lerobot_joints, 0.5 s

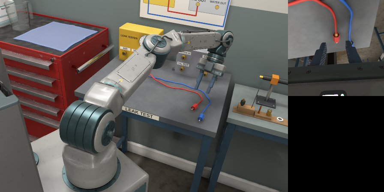R joints -23 78 -71 43 54 113 149, 653 23 77, -50 -8 -86, 19 -98 -2, 42. Torso joints 519. Base. Camera -205 -432 654, 61 56 -56, 71 -71 5
{"j1.pos": -22.8, "j2.pos": 78.4, "j3.pos": -70.6, "j4.pos": 43.3, "j5.pos": 54.0, "j6.pos": 112.5, "j7.pos": 149.0, "grip.pos": 38, "t1.pos": 518.9, "forward.pos": 0.0, "left.pos": 0.0, "turn_left.pos": 0.0}

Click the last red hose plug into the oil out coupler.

{"j1.pos": -26.0, "j2.pos": 78.3, "j3.pos": -70.8, "j4.pos": 51.0, "j5.pos": 53.4, "j6.pos": 109.1, "j7.pos": 146.4, "grip.pos": 38, "t1.pos": 518.9, "forward.pos": -0.1, "left.pos": 0.0, "turn_left.pos": 0.0}
